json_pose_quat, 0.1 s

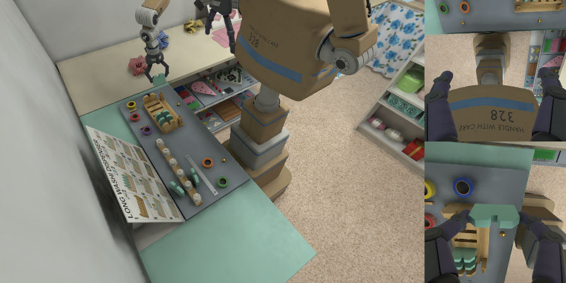R 392 -434 937, 1 0 -100, -100 -3 -1, 66, tips 0 -43 146, 0 39 146. L 278 -54 1280, 0 0 -100, 0 -100 0, 126, tips 0 75 146, 0 -74 147. Base. Camera 718 543 1675, -34 -50 -80, -83 56 0
{"right": {"position": [0.392, -0.434, 0.937], "rotation": [0.003, -0.717, 0.697, -0.004], "gripper": 0.066, "thumb": [0.000, -0.043, 0.146], "index": [0.000, 0.039, 0.146]}, "left": {"position": [0.278, -0.054, 1.280], "rotation": [0.001, -1.000, 0.000, 0.001], "gripper": 0.126, "thumb": [0.000, 0.075, 0.146], "index": [0.000, -0.074, 0.147]}, "base": [0.000, 0.000, 0.000]}

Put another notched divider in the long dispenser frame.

{"right": {"position": [0.421, -0.383, 0.944], "rotation": [0.003, -0.713, 0.701, -0.003], "gripper": 0.051, "thumb": [0.000, -0.026, 0.143], "index": [0.000, 0.014, 0.141]}, "left": {"position": [0.279, -0.053, 1.279]}}
